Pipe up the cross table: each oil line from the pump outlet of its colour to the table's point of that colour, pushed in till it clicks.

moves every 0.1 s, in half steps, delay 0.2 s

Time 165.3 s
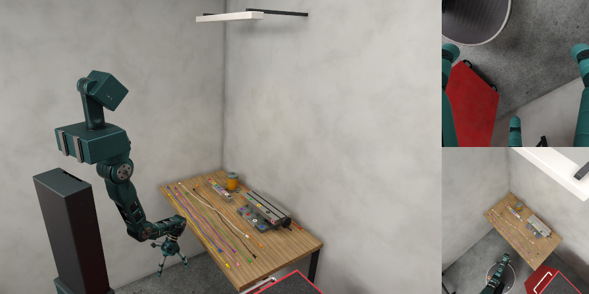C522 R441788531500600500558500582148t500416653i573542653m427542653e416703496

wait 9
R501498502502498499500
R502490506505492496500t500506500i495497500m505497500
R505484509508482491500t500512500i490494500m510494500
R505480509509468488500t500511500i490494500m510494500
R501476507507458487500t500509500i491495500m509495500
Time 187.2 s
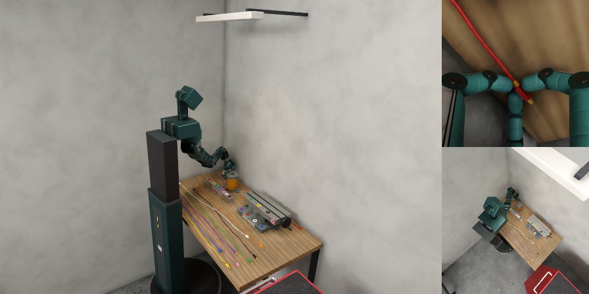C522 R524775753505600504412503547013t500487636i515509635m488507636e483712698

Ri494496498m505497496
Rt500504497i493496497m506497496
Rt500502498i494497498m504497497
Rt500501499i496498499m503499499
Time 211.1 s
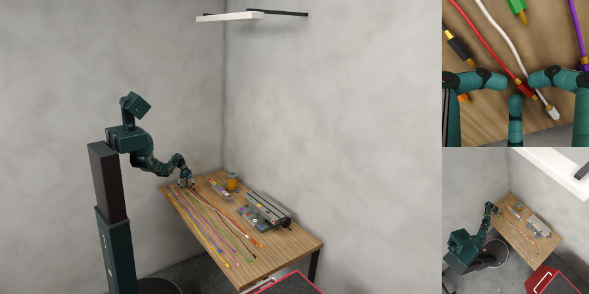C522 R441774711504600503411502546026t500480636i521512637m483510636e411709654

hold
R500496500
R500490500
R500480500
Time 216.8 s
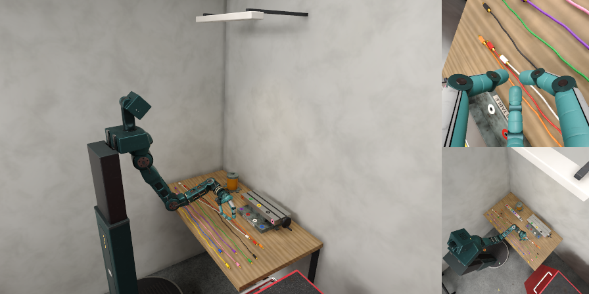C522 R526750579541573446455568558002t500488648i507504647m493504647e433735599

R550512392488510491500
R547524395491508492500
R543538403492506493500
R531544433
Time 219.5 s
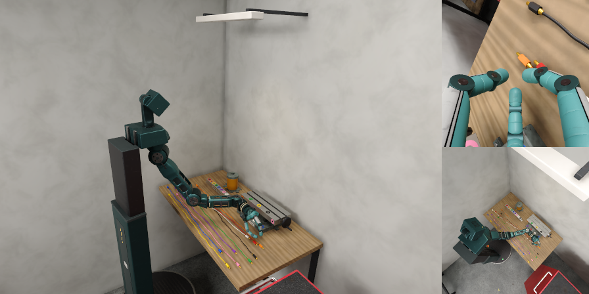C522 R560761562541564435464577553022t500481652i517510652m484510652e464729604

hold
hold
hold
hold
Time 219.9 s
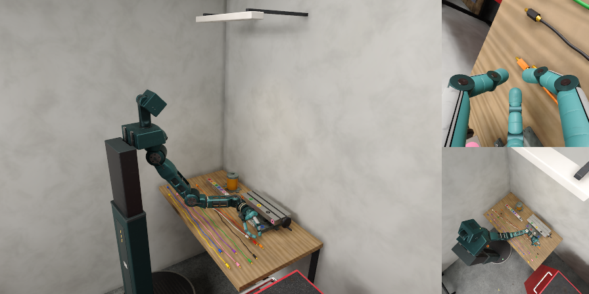C522 R559761561541564435465577554022t500481652i517510652m484510652e463729603

hold
hold
hold
R506512482
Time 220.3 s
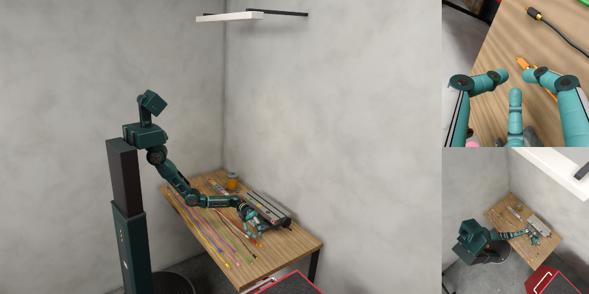C522 R559760560541564435465577554022t500481652i517510652m484510652e463729603

R512524463500502500500
R512534460
R511538469502502499500
R506530482
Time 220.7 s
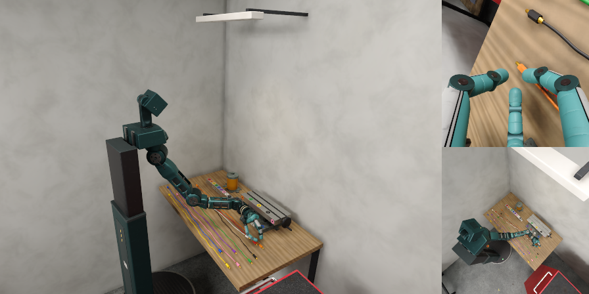C522 R561765555541564435465577554022t500481652i517510652m484510652e467726601

R502518493
R500510500
hold
hold
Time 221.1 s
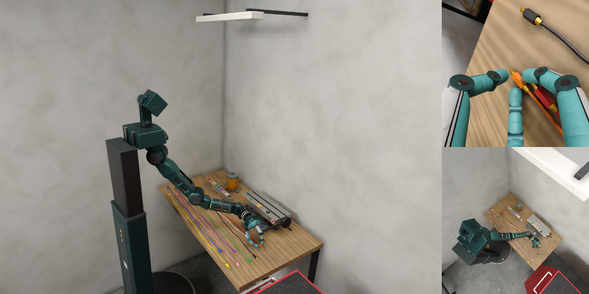C522 R562770552541564435466577555022t500481652i517510652m484510652e470724600

R500506500t500503500i498499500m502499500
R500508500t500505500i497498500m503498500
R500510500t500505500
Rt500505500i497498501m503498501
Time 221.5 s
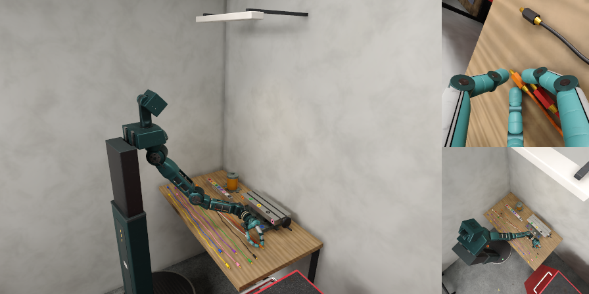C522 R562770552541564435466577555017t500483652i514508652m485508652e470724600

Rt500505500i500500501m503498501
Rt500508495i490494494m510494494
Rt500520487i475485481m525485480
Rt500528477i463479464m537479463
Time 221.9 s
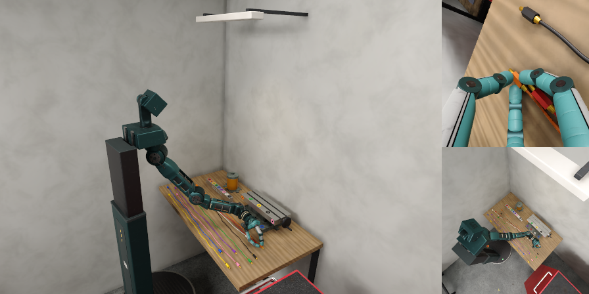C522 R562770553541564435466577555008t500490651i512507652m488507652e470724600

R500502500t500525479i461477459m538478459
Rt500521482
Rt500520483
hold
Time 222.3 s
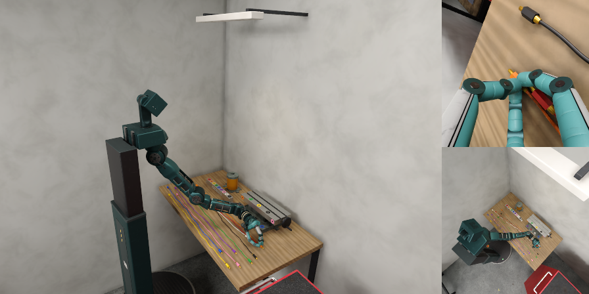C522 R562770552541564435466577555000t500501644i510506650m491505650e471723600

hold
R498498501
R498490501
R500466500
R500442500
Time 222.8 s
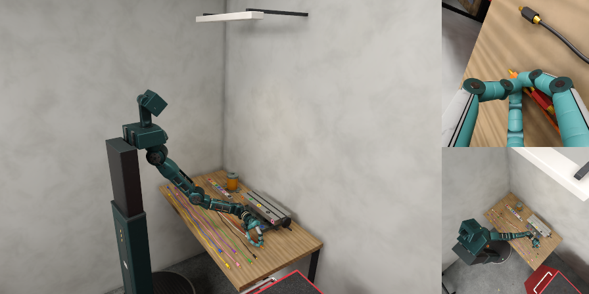C522 R562770552540565435466576555000t500501644i510506650m491505650e470724600

R495414504499496498500
R491400512498490497500
R478422524494478492500
R465454540489464486500
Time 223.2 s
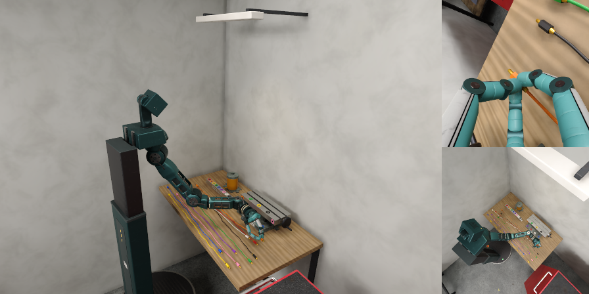C522 R561753554543564436465577553000t500501644i510506650m491505650e464729600

R453484550488456484500
R449498555488454484500
R446508557489454486500
R444512559490452487500
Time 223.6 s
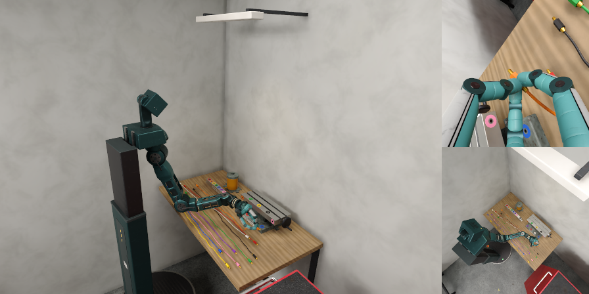C522 R553747564566554448460584536000t500501644i510506650m491505650e442739600

R442512563491452492500
R439510565493452495500
R439506568496450501500
R439502568495450504500
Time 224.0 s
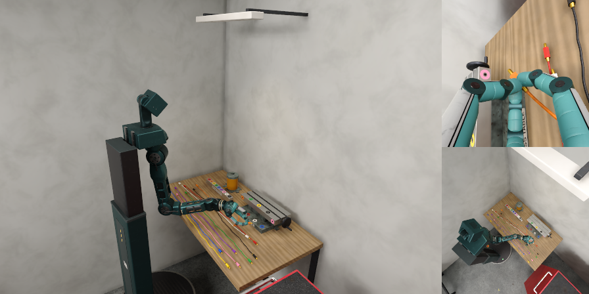C522 R541749578584546471456589515000t500501644i510506650m491505650e419743600

R450496562495458504500
R457496556498464507500
R462494552499466511500
R461492564498462514500
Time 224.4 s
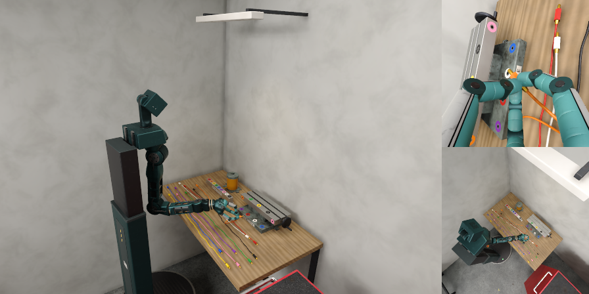C522 R529749592588548497452588498000t500501644i510506650m491505650e405743602

R459486578498456517500
R462486588496454521500
R471486593496456521500
R492490603498458520500
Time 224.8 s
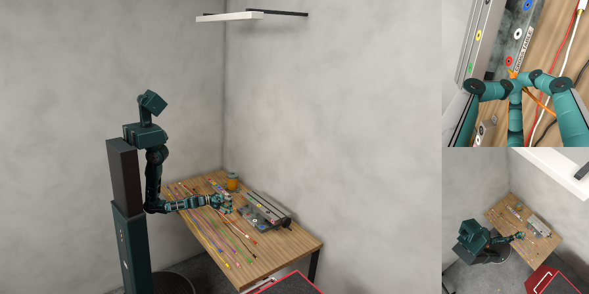C522 R520747608578559521444581480000t500501644i510506650m491505650e402742603

R515498607498462520500
R550510600498474514500
R572520586499486506500
R568520561
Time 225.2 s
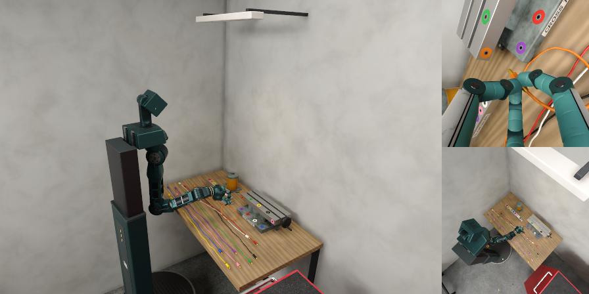C522 R523747630562569537441572464000t500501644i510506650m491505650e415743600

R550514537m538478459
R525506516
Ri462479460
hold
